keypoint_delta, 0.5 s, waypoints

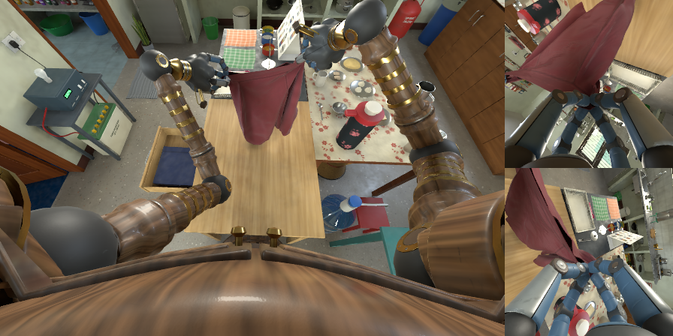R 199 428 664, -17 70 69, 88 -21 43, 5, tips 0 -10 175, 12 -3 176, 3 15 174, -10 0 175. L -115 513 658, 58 58 58, -40 82 -41, 9, tips 0 15 175, 11 1 173, 0 -13 174, -13 0 174. Base. Camera 1077, 0 90 44, 100 0 0

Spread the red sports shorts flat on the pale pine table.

R498506500508499503500501497t500512492i477503485m497481488r521500485 L501454508468513508468531500t500488493i483499489m500517490r517500488 B500500500
